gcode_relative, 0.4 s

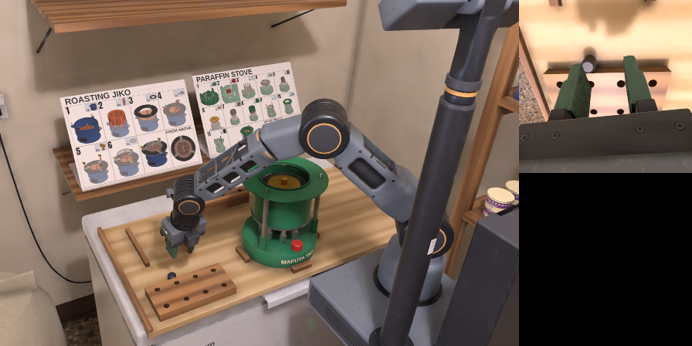R 425 413 112, 28 3 -96, 12 -99 1, 38. Base. Camera -493 789 925, 72 -47 -52, -52 -85 5

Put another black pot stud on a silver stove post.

G91 G1 X-6.7 Y26.1 Z-31.1 A0.1 B-1.4 C-6.4 S38.1
